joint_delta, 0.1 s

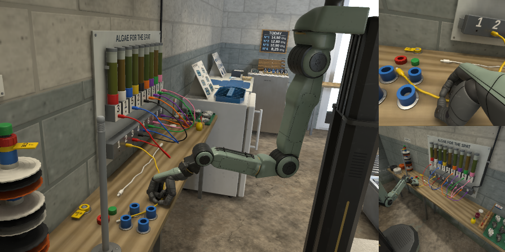R joints -25 -1 105 -9 -63 54, 564 233 749, 11 43 -90, 95 -32 -3, 0, tips 22 44 129, 25 63 131, 8 52 89, -13 49 80. Torso joints 593. Camera 252 1183 1400, 20 -93 -31, -97 -23 5

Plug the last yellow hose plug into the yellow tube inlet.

R508496501511505484500t501508496i502492495m500500497r500500497
